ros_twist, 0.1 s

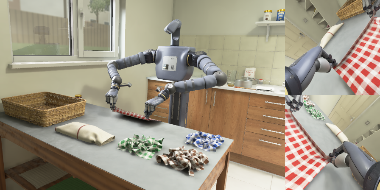R 598 -159 65, 20 10 -97, 88 43 22, 0, tips 15 43 124, 25 51 126, 6 47 126, -10 42 56, -22 42 51. L 598 128 65, 20 -9 -97, -88 42 -23, 0, tips 12 -47 122, 23 -43 123, 7 -53 128, -10 -43 56, -22 -42 51. Base. Camera 1664 813 463, -81 -55 -21, -57 82 4

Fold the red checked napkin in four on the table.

right_twist: {linear: {x: 0.089, y: -0.004, z: 0.001}, angular: {x: 0.00, y: 0.00, z: -0.08}}
right_gripper: {position: 0.000}
right_thumb: {thumb_x: 0.000, thumb_y: 0.000, thumb_z: 0.000}
right_index: {index_x: 0.000, index_y: 0.000, index_z: 0.000}
right_middle: {middle_x: 0.000, middle_y: 0.000, middle_z: 0.000}
right_ring: {ring_x: 0.000, ring_y: 0.000, ring_z: 0.000}
right_little: {little_x: 0.000, little_y: 0.000, little_z: 0.000}
left_twist: {linear: {x: 0.087, y: -0.008, z: -0.002}, angular: {x: 0.00, y: 0.00, z: 0.00}}
left_gripper: {position: 0.000}
left_thumb: {thumb_x: 0.000, thumb_y: 0.000, thumb_z: 0.000}
left_index: {index_x: 0.000, index_y: 0.000, index_z: 0.000}
left_middle: {middle_x: 0.000, middle_y: 0.000, middle_z: 0.000}
left_ring: {ring_x: 0.000, ring_y: 0.000, ring_z: 0.000}
left_little: {little_x: 0.000, little_y: 0.000, little_z: 0.000}
cmd_vel: {linear: {x: 0.000, y: 0.000}, angular: {z: 0.00}}
